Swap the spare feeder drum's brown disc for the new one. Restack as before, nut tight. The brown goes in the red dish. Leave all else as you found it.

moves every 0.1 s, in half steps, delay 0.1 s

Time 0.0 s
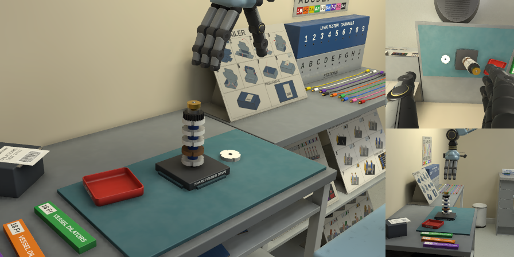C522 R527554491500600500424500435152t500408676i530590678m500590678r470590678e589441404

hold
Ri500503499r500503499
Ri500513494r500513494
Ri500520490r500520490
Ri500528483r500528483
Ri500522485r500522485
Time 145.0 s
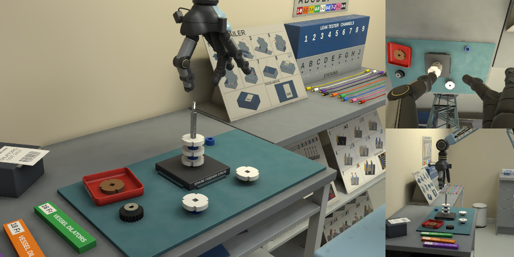C522 R510573499500600500576500565060t500457676i530623658m500540678r470623659e574448417

R524574585
R522588570r500503497
R519596558r500504496
R512600539502502500500r500504496
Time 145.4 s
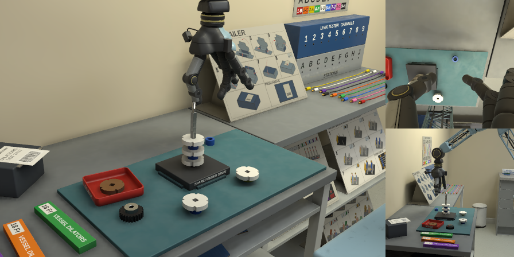C522 R516592517500600499576500565060t500457676i530624658m500540678r470621661e569459436

R506598525
R503588510
R502572504
R500550500
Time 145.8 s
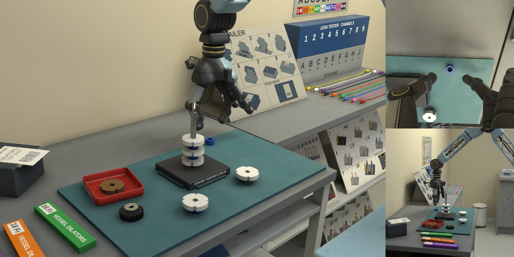C522 R517608520501600499577500564060t500457676i530624658m500540678r470621660e565465444

R500532498e499512516
R500516498e503506508
hold
hold
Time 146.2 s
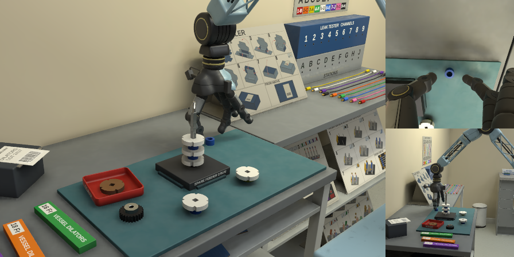C522 R517614520501600500577500564060t500457676i530624658m500540678r470621660e564468447

hold
R500514502t500502500m500498500r500503497
R500528502t500505500m500494500
R500530502t500508500m500491500
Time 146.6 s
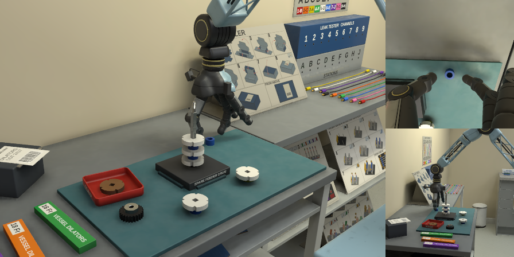C522 R516617520501600500577500564057t500459676i530624658m500539678r470621661e563470449

R500518500t500511500m500489500
R500508500t500512500m500489500
Rt500512500m500489500
Rt500512500m500487500
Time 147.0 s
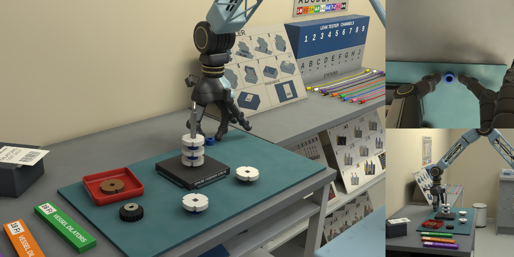C522 R517619520501600500577499564037t500469676i530624658m500529678r470620661e562471450

Rt500501500m500497499
Rt500505499i500499500m500491497r500503497
Rt500509497i500496504m500485494r500499501
Rt500512496i500492506m500481493r500495504
